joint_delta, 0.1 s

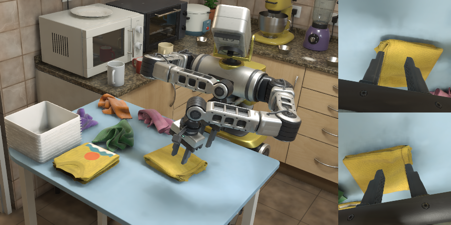R joints 104 -7 -90 93 -83 97 -74, 338 88 109, 16 -15 -98, 13 98 -13, 37. L joints 93 32 -83 88 -78 88 51, 480 84 107, -3 -24 -97, -10 -96 25, 37. Torso joints 394. Base. Camera 1507 774 906, -72 -52 -46, -61 79 6

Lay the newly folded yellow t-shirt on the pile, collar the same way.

R500531504539503494551504 L513469489492486512523504 B500500500
